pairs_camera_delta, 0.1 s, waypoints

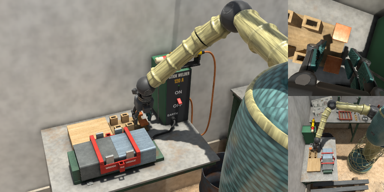R -11 102 1656, -9 64 76, 94 -20 28, 58. Base. Camera 1049, -1 -84 -55

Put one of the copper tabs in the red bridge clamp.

position x=+0 y=-1 z=+0 rotation rx=+0.0 ry=-0.4 rz=-0.3 grip=-39 | base forward=+0 left=+0 turn_left=+0.0
